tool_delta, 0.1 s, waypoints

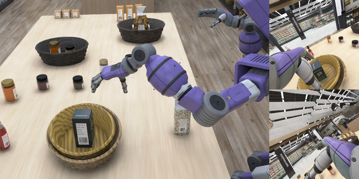R 347 504 1551, -94 11 -33, -34 -34 88, 96, tips 15 -12 123, 21 106 124, 4 106 125, -13 107 122. L -109 611 1053, -15 97 20, 98 17 -6, 96, tips 15 12 123, 21 -102 125, 4 -106 125, -12 -107 122. Camera 1689, -1 51 86, 100 2 0

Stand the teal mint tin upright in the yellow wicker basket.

done
